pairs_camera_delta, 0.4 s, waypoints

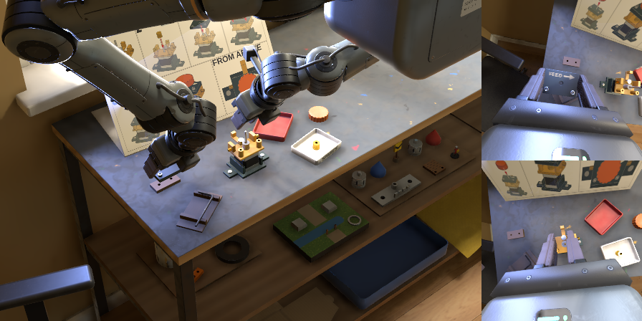R 7 -87 1656, -33 33 89, 79 -41 45, 22. L -144 3 1545, -33 33 89, 79 -41 44, 63. Base. Camera 1148, -2 -75 -66

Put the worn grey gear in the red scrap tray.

R: position x=+2 y=+38 z=+33 rotation rx=+0.2 ry=-0.2 rz=+0.1 | L: position x=-2 y=+2 z=-1 grip=-15 | base forward=+0 left=+0 turn_left=+0.0
